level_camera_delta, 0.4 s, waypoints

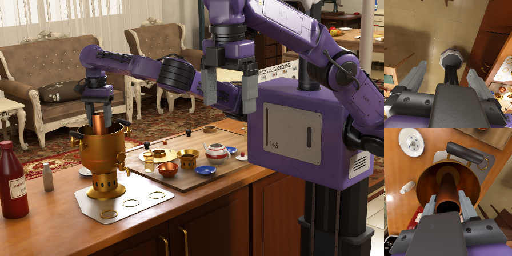R -317 504 1729, 0 100 0, 96 0 -29, 48. L 63 275 1054, 0 100 0, -69 0 73, 94. Base. Camera 1684, -1 29 96, 100 3 0

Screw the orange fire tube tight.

R501502500499498500489 L503500499500500500500 B500500500
